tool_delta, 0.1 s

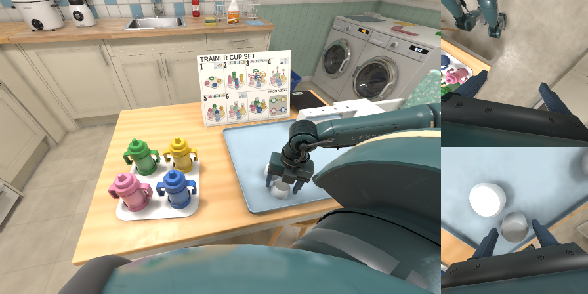R 193 488 311, 0 100 -1, 95 0 -31, 72. L -429 153 -73, 0 100 0, -85 0 -53, 110. Base. Head -32 45. Camera 525, 0 71 71, 100 0 0

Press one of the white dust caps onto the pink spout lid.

R500500501500500500500 L500500500 B500500500
